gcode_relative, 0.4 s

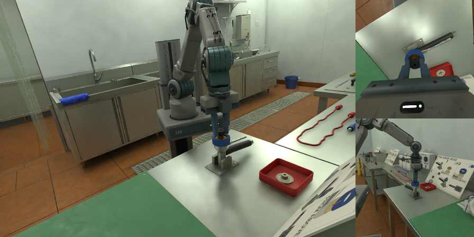R 547 -9 917, 0 0 -100, -3 100 0, 25. Base. Camera 1093 -266 1205, -91 20 -36, 26 96 -11

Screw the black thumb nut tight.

G91 G1 X0.0 Y0.1 Z0.0 A-0.3 B0.1 C-8.4 S0.0
